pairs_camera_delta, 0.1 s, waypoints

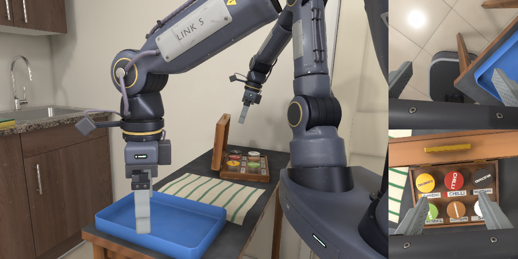R 195 -44 1117, -27 92 26, 21 -21 95, 68. L -84 131 469, -1 98 21, -12 -21 97, 110. Base. Camera 411, 1 -98 -21

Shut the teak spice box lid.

R: position x=-8 y=-54 z=-10 rotation rx=-0.3 ry=+0.4 rz=+0.0 | L: position x=+0 y=+0 z=+0 rotation rx=+0.1 ry=+0.0 rz=+0.1 | base forward=+0 left=+0 turn_left=+0.0
